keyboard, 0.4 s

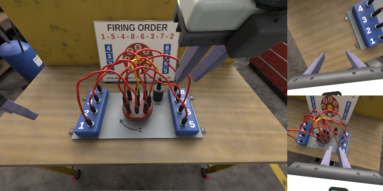R 97 168 198, -4 93 38, 100 0 10, 27. L -446 369 228, 3 99 17, 97 1 -25, 90. Base. Head 0 50. Camera 491, 0 77 64, 100 0 0

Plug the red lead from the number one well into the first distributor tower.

R> d104 f13 w13 i1 q3 l1 z34
